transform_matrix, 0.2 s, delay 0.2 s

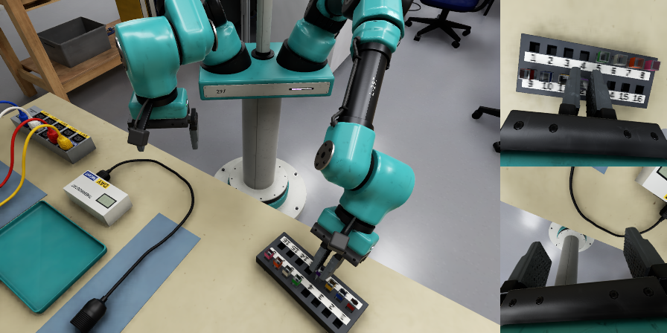R 636 -256 993, 0 0 -100, 0 -100 0, 94. L 863 25 871, 40 -45 -80, -77 -64 -2, 12. Camera 1111 -128 1412, -68 5 -73, 7 100 1
right matrix: 1.000 0.000 0.000 0.636 0.000 -1.000 0.000 -0.256 0.000 0.000 -1.000 0.993; gripper: 0.094
left matrix: 0.502 -0.768 0.399 0.863 -0.625 -0.640 -0.447 0.025 0.599 -0.025 -0.801 0.871; gripper: 0.012

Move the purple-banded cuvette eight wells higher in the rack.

left matrix: 0.522 -0.768 0.370 0.865 -0.636 -0.640 -0.431 0.023 0.568 -0.011 -0.823 0.863; gripper: 0.000
